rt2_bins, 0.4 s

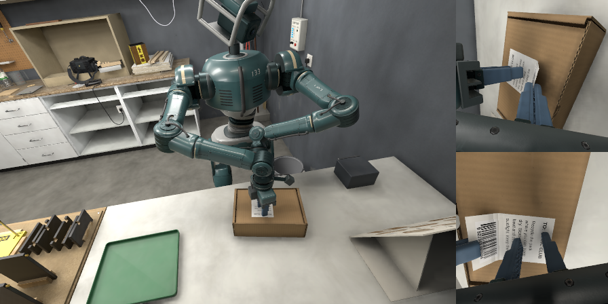R 475 -6 92, 1 0 -100, 99 11 1, 29. L 398 7 108, 71 -14 -69, -68 15 -72, 0. Base. Camera 926 -128 711, -79 4 -61, 13 99 -10

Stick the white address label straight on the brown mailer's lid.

0 128 128 128 128 128 128 187 128 128 128 129 127 128 222 128 128 128
